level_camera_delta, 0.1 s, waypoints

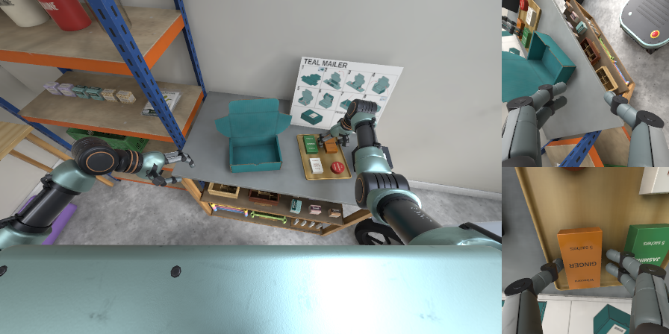R 374 664 514, -6 99 15, -100 -6 -5, 61, tips 0 -40 146, 12 39 147, -12 39 147. L -226 515 280, 50 82 28, -61 56 -56, 55, tips 0 37 146, 12 -35 146, -12 -35 146. Base. Head 0 60. Camera 687, 0 87 50, 100 0 0

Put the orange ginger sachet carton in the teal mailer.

R500499500500500501490t500505500i500495500m500495500 L500499500500500500501t500500500i500500500m500500500 B500500500 E502501
